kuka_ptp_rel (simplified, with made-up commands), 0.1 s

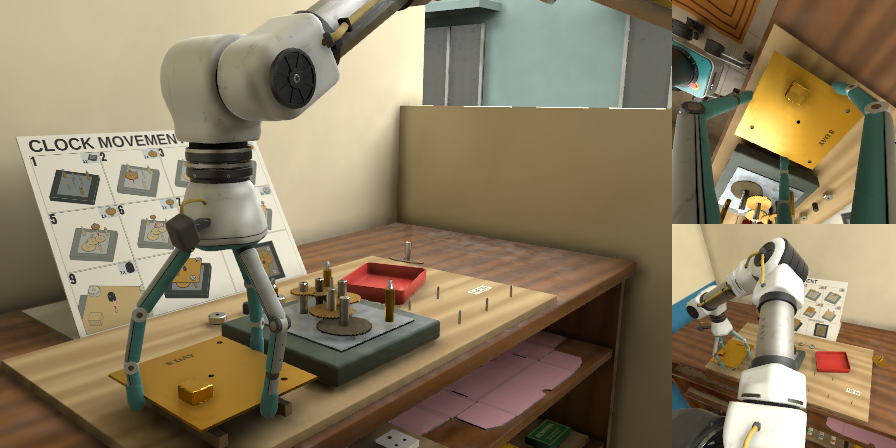R joints 125 -12 -117 93 120 -60 90, 493 216 44, -1 0 -100, 100 -1 -1, 137, tips 0 -57 200, 72 43 200, -73 43 200. Torso joints 255. Base. Camera 31 577 320, 65 -73 -20, -75 -67 0

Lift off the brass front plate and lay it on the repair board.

PTP_REL {A1 -0.38, A2 -0.10, A3 -0.24, A4 -0.09, A5 -0.35, A6 0.20, A7 0.11}
GRIP(122.3)
